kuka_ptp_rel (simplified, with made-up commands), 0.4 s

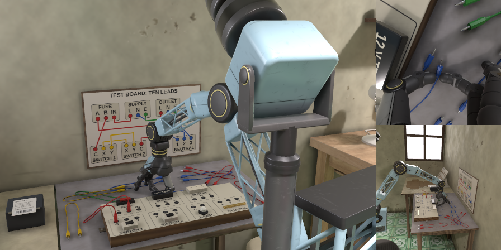R joints 4 29 6 91 -3 57 -13, 777 12 826, 5 2 -100, 96 28 6, 6, tips 0 -17 157, 30 106 170, 0 12 159, -30 111 167. Torso joints 239. Camera -469 645 1519, 82 -51 -27, -53 -85 0

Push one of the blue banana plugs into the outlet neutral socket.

GRIP(0.0)
SET_thumb({thumb_x 0.0, thumb_y 1.4, thumb_z -0.5})
SET_index({index_x 0.0, index_y -0.8, index_z 1.0})
SET_middle({middle_x 0.0, middle_y -1.1, middle_z -0.5})
SET_ring({ring_x 0.0, ring_y -1.2, ring_z 0.8})
